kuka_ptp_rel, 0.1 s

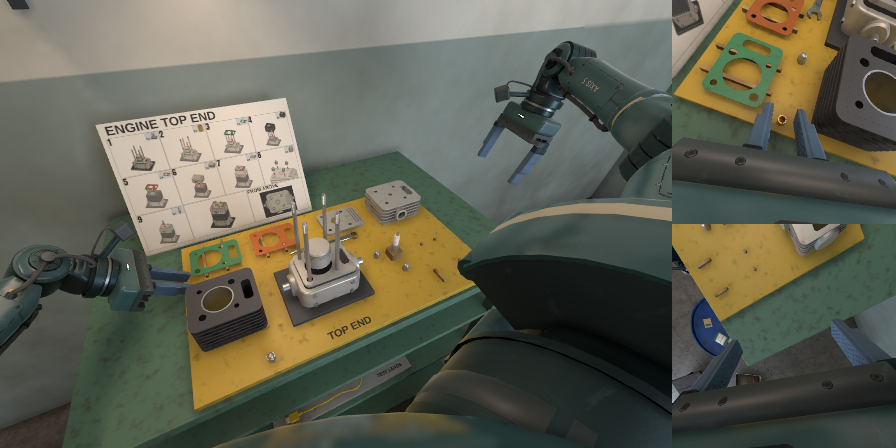R joints 79 91 -71 49 -79 99 -100, 300 -707 183, 14 24 -96, 86 -51 0, 110. L joints 62 11 -67 54 -78 64 -69, 557 -52 46, -7 -73 -67, -100 10 0, 26. Torso joints 374. Base. Head -40 41. Camera 94 -54 510, 58 -48 -66, -64 -77 0

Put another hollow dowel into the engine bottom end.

L: PTP_REL {A1 -0.21, A2 -0.18, A3 -0.01, A4 -0.46, A5 0.02, A6 -0.12, A7 -0.46}
